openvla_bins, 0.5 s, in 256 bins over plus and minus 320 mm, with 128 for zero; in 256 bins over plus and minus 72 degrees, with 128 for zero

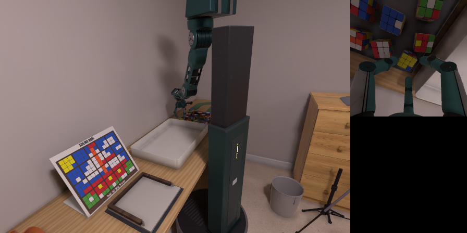R 58 -2 1558, 7 93 37, -53 35 -77, 58, tips 0 -37 152, 32 19 152, -32 19 152. Base. Camera 1443, -7 -92 -38

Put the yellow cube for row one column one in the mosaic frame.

128 129 128 128 128 128 100 128 128 128 128 128 128 128 128 128 128 128 128
